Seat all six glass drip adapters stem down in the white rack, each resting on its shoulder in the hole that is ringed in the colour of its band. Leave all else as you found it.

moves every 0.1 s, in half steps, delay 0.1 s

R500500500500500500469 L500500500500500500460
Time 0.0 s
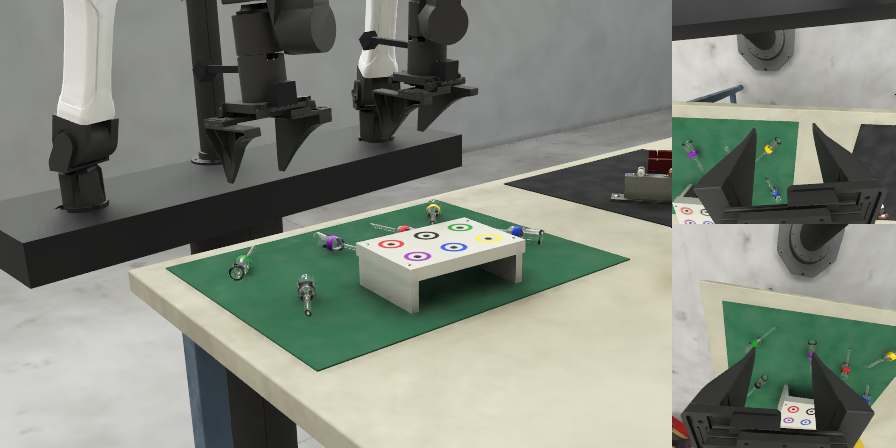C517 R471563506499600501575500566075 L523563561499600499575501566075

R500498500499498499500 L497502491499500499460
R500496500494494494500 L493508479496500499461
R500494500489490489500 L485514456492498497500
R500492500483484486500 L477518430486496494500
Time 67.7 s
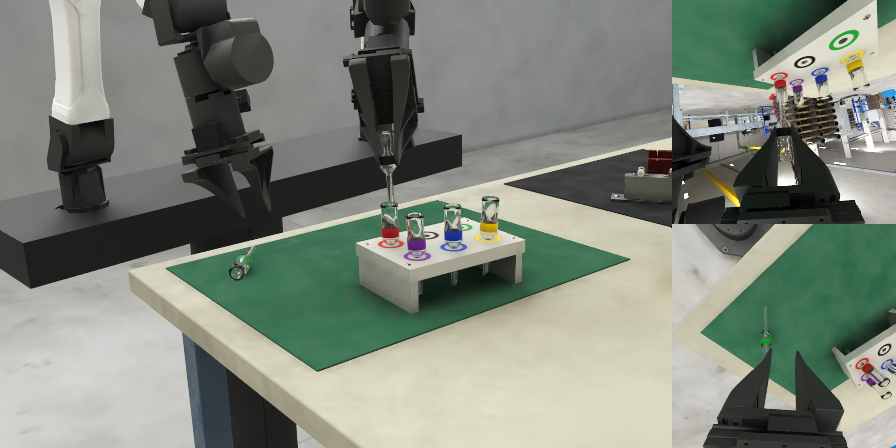C517 R472573492515599495598484489032 L512550478493543410599491488019

R486522520467500521500 L540520489514492506500
R486522520466500522500 L521518493506496503500
R488520520469498522500 L510516499
R490520518470498521500 L504512499501498501500
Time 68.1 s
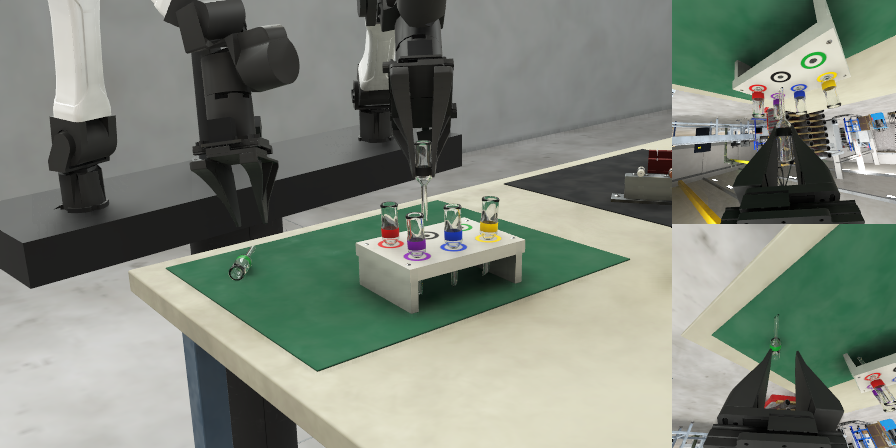C517 R469578496499595469600499493032 L522554476497554416600497494019

R491516514477500517500
R491514511484500512500
R493510507
hold
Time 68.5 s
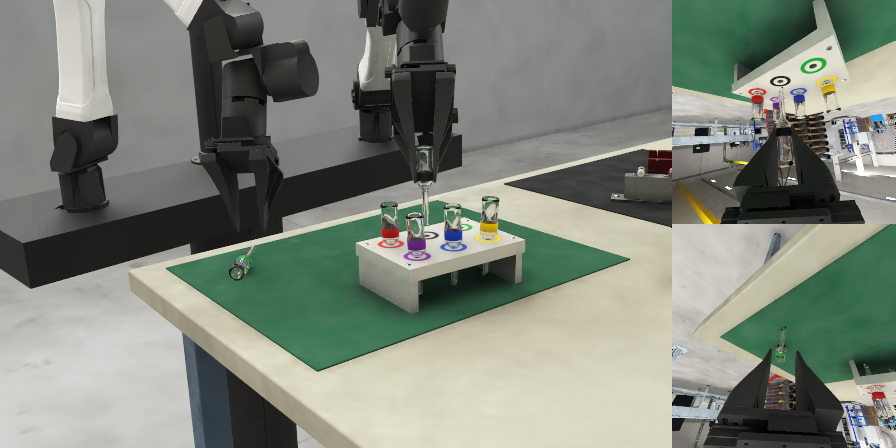C517 R468581499489588454599509493032 L522555476497554416600498495019

hold
hold
L500506497
L500510497
L503514497499500501500
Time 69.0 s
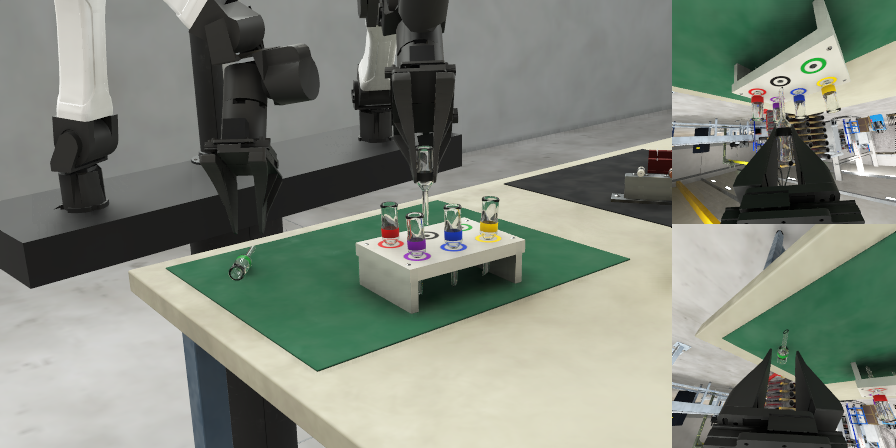C517 R467582499489588453599509493032 L522555476497554416600498495019

L500514497
L499520499
L503518500
L500518500
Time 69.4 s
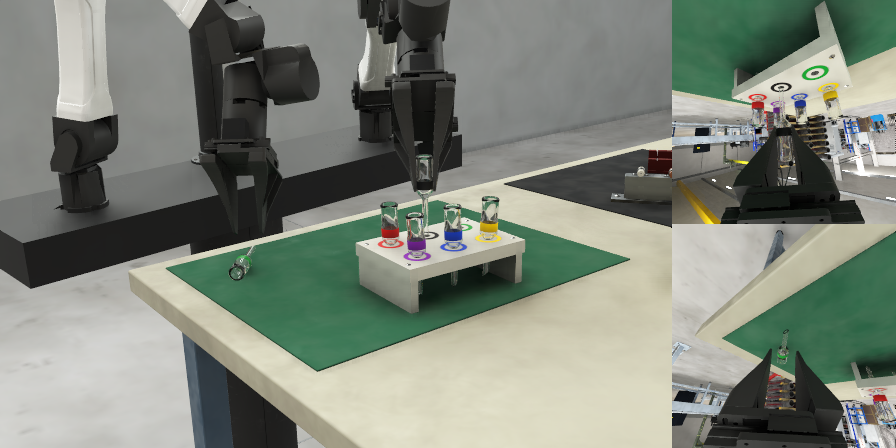C517 R467582499489588453599509493032 L522558475497554416600498495019

L500520500
L500514500
L499512499499500501500
hold
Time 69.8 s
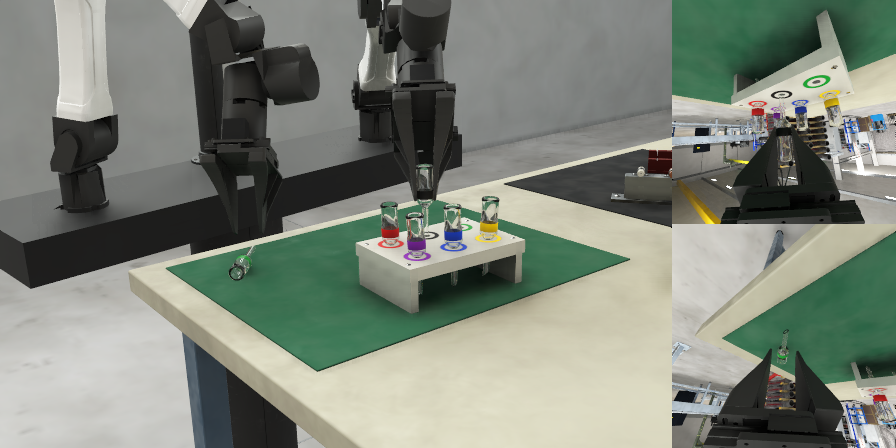C517 R467582499489588453599509493032 L522561475497554416600498495019

L503508500500500500500
hold
hold
R499508499 L501508499
R497516497501500501500 L501514499
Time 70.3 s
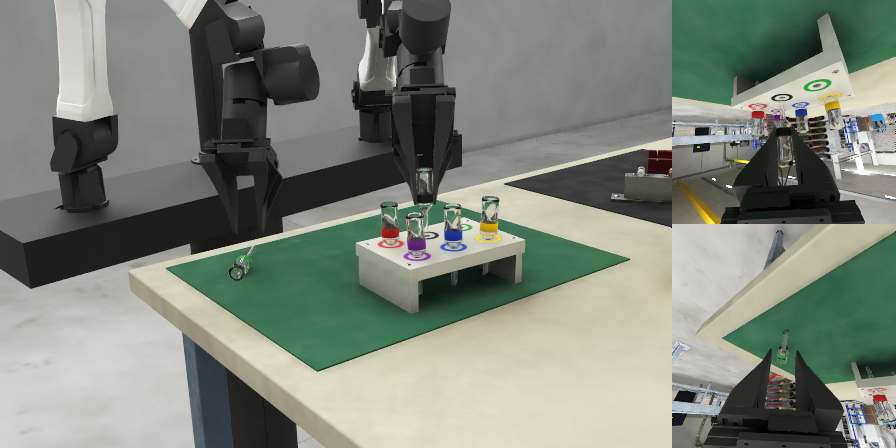C517 R467582499489588453599509493032 L522562475497553416600498495019

R499524496 L500524500
R497530494 L500532500
R496530493 L501540499503502500500
R496528493 L501540499
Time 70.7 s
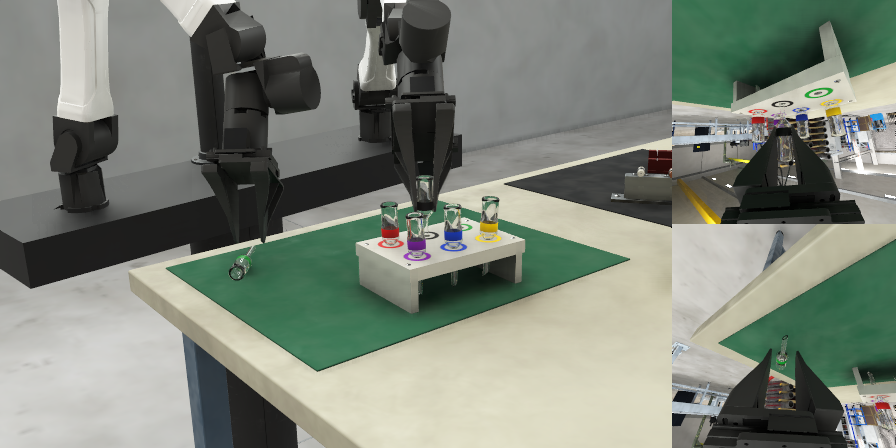C517 R467585498488588454599510493032 L522565475497553415600498495019

R497522494 L501532499
R499516499 L501520499500500500500
L500514500
hold
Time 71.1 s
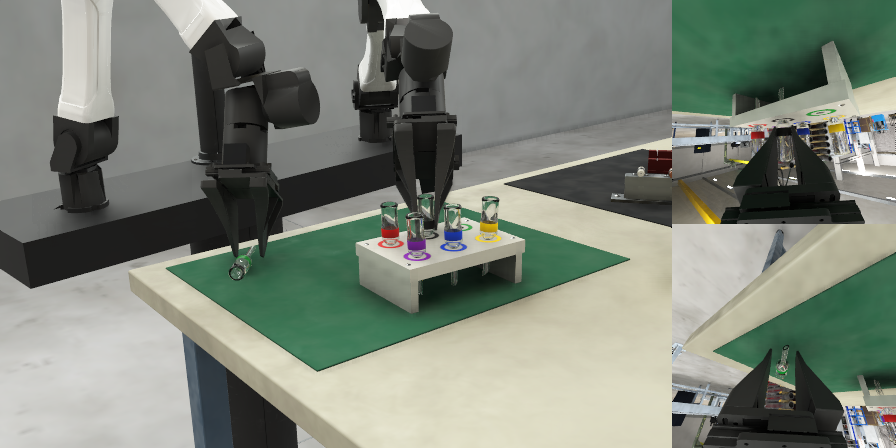C517 R467589497488588453599510493032 L522570475496554416600498494019

hold
R497504500501500501474 L501514501500500500515
hold
L499516501503500500500
hold
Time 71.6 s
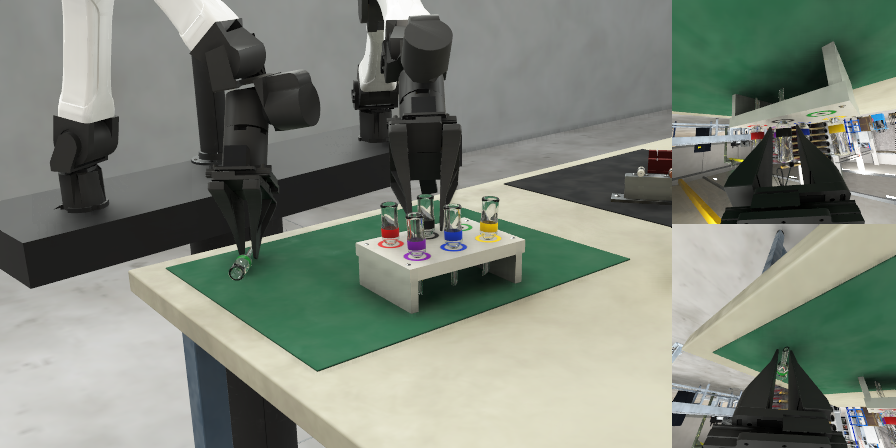C517 R467590497488588454599510493006 L522570475497553415600498495034

hold
R499502501501500501497
R499502501501500501504
hold
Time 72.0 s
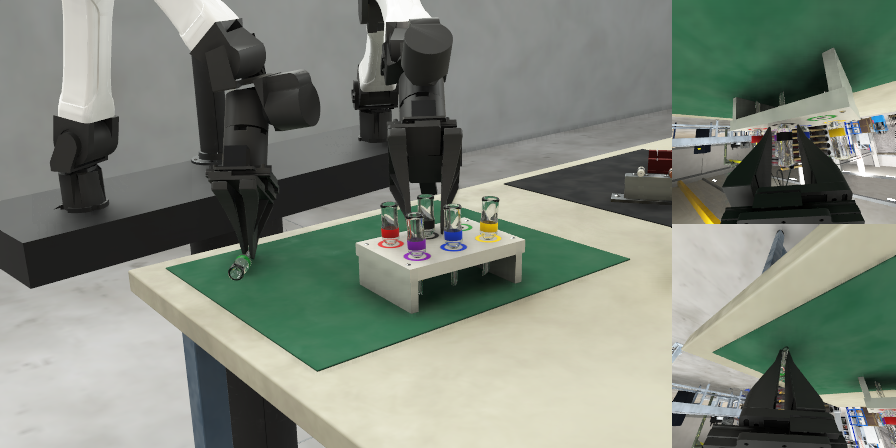C517 R467590497488588454599510494006 L522571475496554416600498494034

L501504499
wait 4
R500492503500500500500 L503494506
R504480504499498499500 L503484514
R514464509494494497500 L502470528501500501500
R531456515490488496500 L505458540503500503500
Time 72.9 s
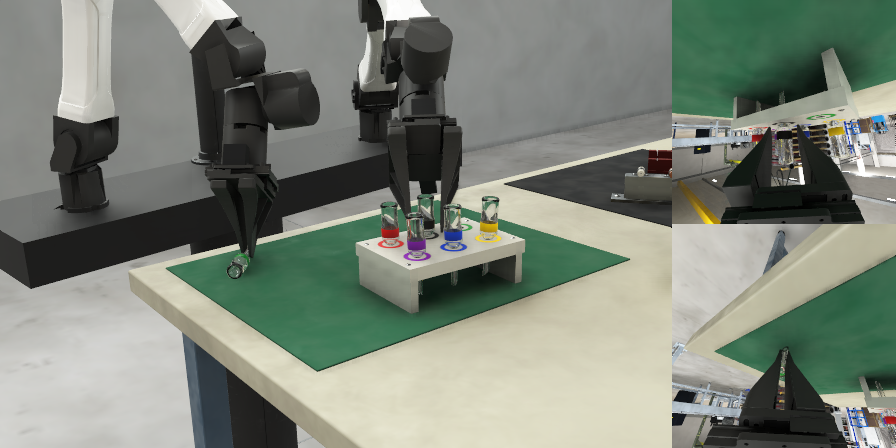C517 R467589498488588454599510494006 L522570476496554416600498494034

R549462519485480496500 L508456545507502510500
R559474521482474495500 L509466550511502517500
R566482525479468495500 L512476553518504521500
R569486528477468497500 L513484557522506526500
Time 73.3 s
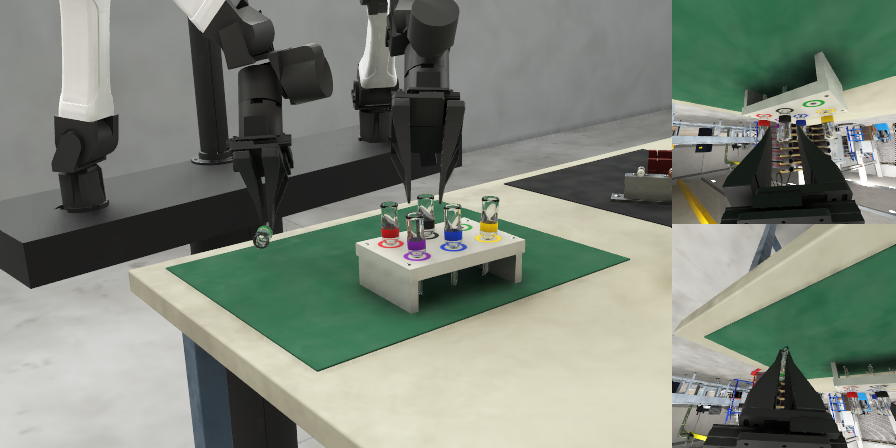C517 R475582501497584445600507506006 L523563484492558419600505494034

R572486528476468498500 L512486558525508529500
R573484527477466497500 L513484560524506530500
R575484528476466495500 L513482557522506529500
R575482528476466495500 L513482557524506527500
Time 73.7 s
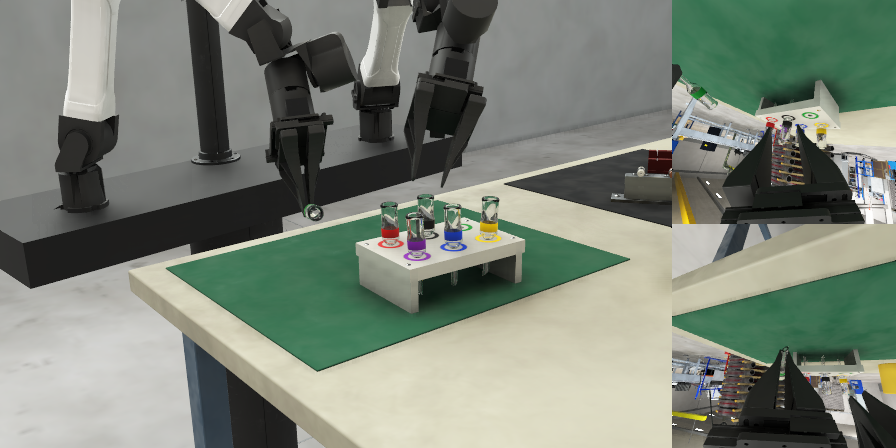C517 R487580506511576436597507525006 L525562495479567429597522492034

R576482529476466495500 L513482557525506529500
R576482529477466494500 L512488555524506530500
R577484531477466494500 L510500557526506530500
R577482531477466494500 L508504557526508530500
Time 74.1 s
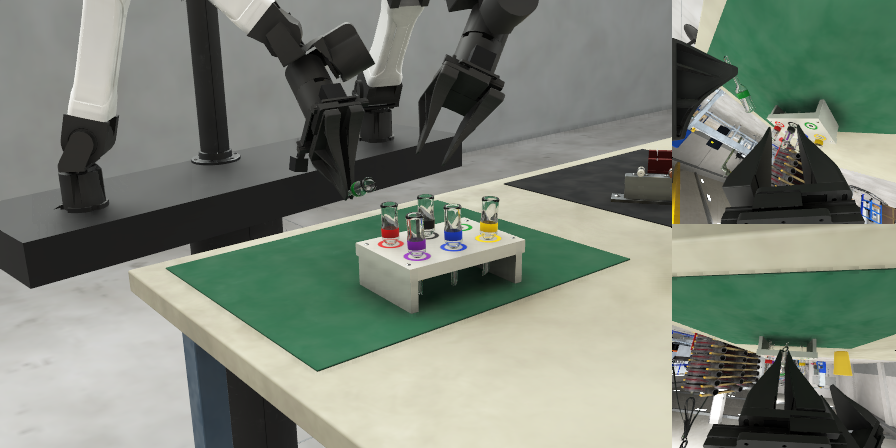C517 R503576513532563429587510548006 L528559507460572443589544493034

R574482531479468495500 L503504552525506529500
R567484529479472495500 L501502547522506526500
R552486522483478497500 L498500533517504520500
R537490515489486497500 L498500521511502514500
